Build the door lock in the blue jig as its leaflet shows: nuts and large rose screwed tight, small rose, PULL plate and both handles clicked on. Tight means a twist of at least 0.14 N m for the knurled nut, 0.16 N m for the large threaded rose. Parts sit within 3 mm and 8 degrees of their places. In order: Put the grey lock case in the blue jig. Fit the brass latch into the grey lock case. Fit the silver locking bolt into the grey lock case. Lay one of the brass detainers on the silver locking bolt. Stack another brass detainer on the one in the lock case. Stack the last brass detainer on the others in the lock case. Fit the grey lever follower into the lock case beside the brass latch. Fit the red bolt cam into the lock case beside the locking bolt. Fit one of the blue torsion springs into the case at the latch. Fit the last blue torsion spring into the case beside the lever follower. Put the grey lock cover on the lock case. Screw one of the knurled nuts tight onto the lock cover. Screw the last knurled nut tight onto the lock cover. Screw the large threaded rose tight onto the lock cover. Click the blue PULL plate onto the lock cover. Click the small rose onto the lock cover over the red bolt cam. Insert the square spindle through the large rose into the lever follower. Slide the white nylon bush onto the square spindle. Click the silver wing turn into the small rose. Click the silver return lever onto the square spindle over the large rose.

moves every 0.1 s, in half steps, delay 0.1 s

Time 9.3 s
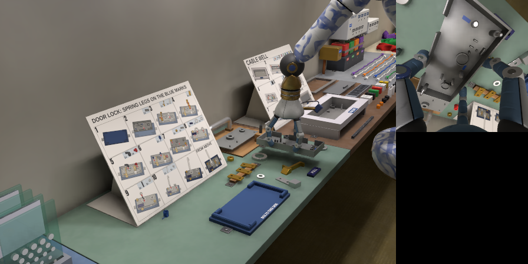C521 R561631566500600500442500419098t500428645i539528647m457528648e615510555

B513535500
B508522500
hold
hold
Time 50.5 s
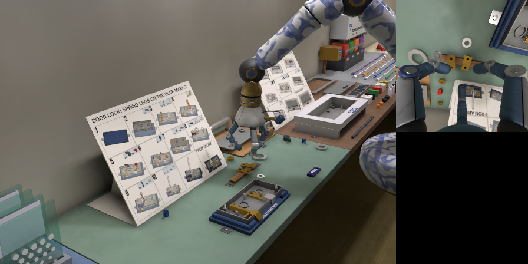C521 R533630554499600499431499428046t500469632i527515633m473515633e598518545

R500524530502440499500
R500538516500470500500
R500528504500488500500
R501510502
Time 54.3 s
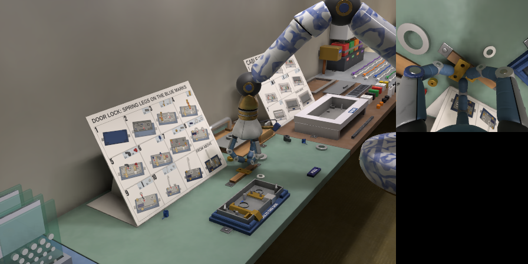C521 R533638557500600500448500415020t500476633i513509631m489509632e594522548

R501484447498600501500
R502494449497602499500
R504498448496604500500t500505497i501498500m500494499
R502498449496604500500e502496440
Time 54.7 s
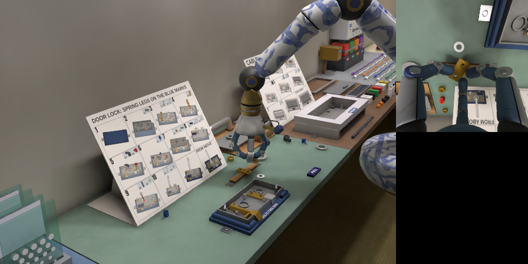C521 R533635546499600499404499472020t500476633i513509632m489509632e595520536

R501498447497606499500
R501500447497604499500
R504500448496604500500
R504498448495602498500
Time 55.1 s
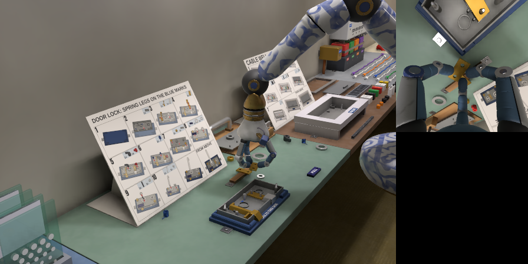C521 R534635534498600498413499549020t500475633i514508632m489508632e596520523

R503498446495604498500
R501498447495606498500
R501498447495606498500
R502498449494604497500
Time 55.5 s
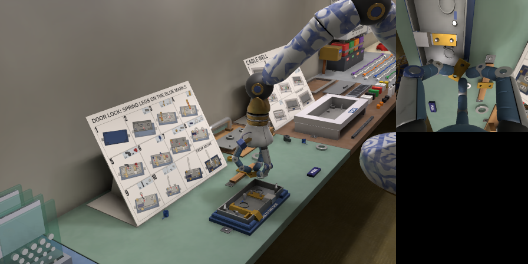C521 R534635523497600496475503597020t500475633i514508632m489508632e598521511

R502498449494600497500
R504500452495594496500
R502510462496574497500
R501520477497548499500t500506496i502498500m499495498
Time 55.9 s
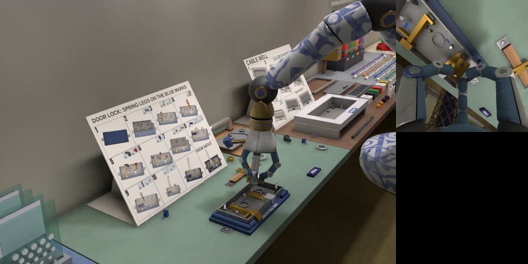C521 R535636511496600495550507587020t500475633i514508632m489508632e601524502

R501516490500522500500
R501504497500506500500
R500500500
hold
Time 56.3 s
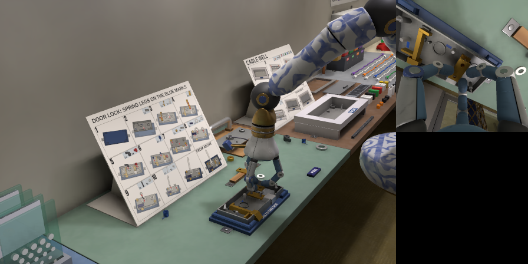C521 R535638510496600495558507581021t500475633i515509632m489508631e600525500

R501500502501500502500
R504500503504500507500
R504502503507498510500e516494483
R501502502507498508500
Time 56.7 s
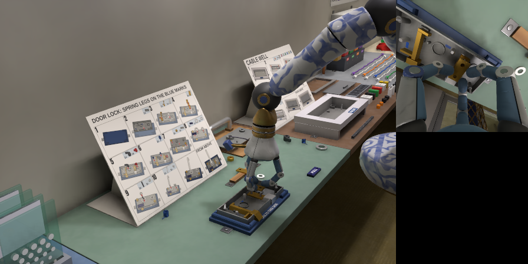C521 R535638511492600497557507582021t500475633i515509632m489508631e602524498

hold
hold
hold
R502500499
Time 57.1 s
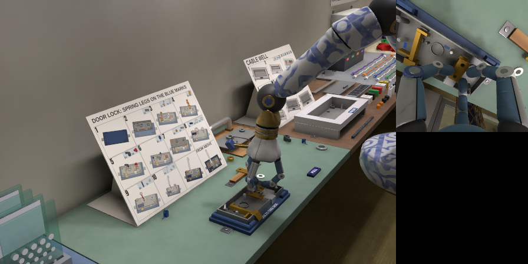C521 R535638511490600499557507582021t500475633i515509632m489508631e602524498

R502504499501498502500
R502508499
R502510499
R501510502
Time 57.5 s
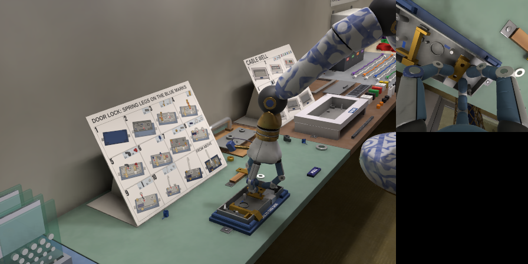C521 R536640510490599499556507582021t500475633i515509632m489508631e602525498

R501512502i500497499m499496499
R500512500
R500510500
R500506500
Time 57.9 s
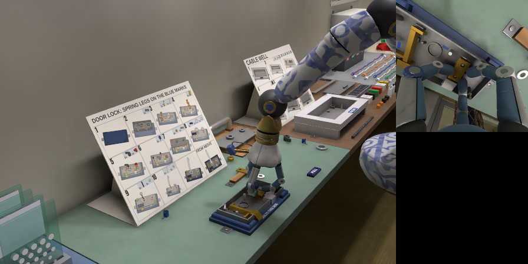C521 R536643511490599499556507582021t500475633i515509632m489508631e601526497

hold
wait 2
Rt500503498i500499499m500498500
Rt500500501i499500500m501500500
Rt500499500i501501500m499501500
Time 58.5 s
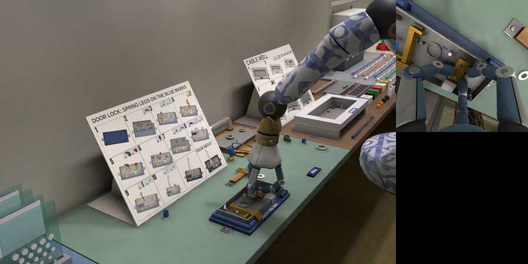C521 R536643511490599499556507582021t500475633i515509632m489508631e601526497

Rt500498500i502501500m498501500
Rt500496499i506503500m493503500
Rt500499500m492504501
Rt500502500i504502501m493503501
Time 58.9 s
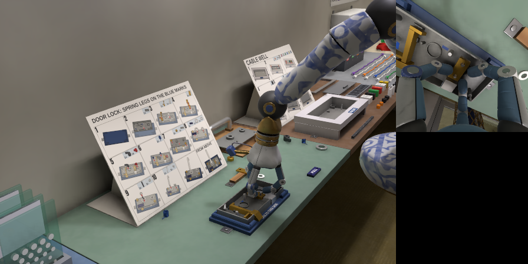C521 R536643511489599499556507582030t500472633i519511632m484511632e601526498

hold
Rm497500501
hold
Rm497500501
hold
Rm497500501
Rm497500501
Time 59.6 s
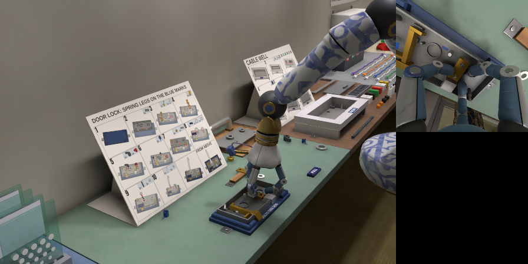C521 R535643511490599499556507582032t500475633i521512633m480512632e601526498

hold
R500486500t500495500i505503500m492503501
R501464502t500494500i506504500m489505500
R499444512m493504500
R498430530501500497500m499502500
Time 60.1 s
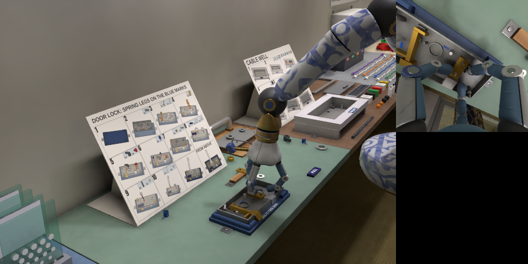C521 R535636512489599499556507582046t500470633i526515633m471516633e604522498

R494442556502502495500m502500500
R491468584501502493500
R490492603500502491500
R491506609500502491500
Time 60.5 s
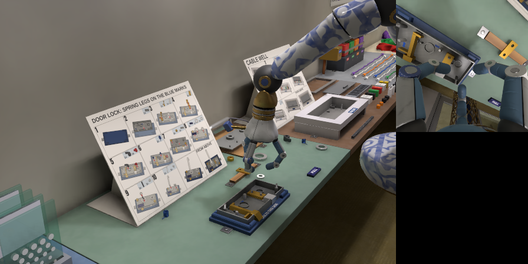C521 R534628528494600499557504582046t500469633i527516633m473516633e601520507

R493512609502502492500
R492518604502502492500
R493524579
R497536545e473530517
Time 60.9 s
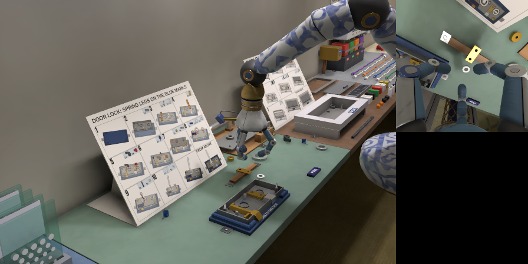C521 R532632549500600500559500581046t500469633i527516633m473516633e593526517

R499532514500500500500e483524502
R499516503e493510499
Re498500501
hold
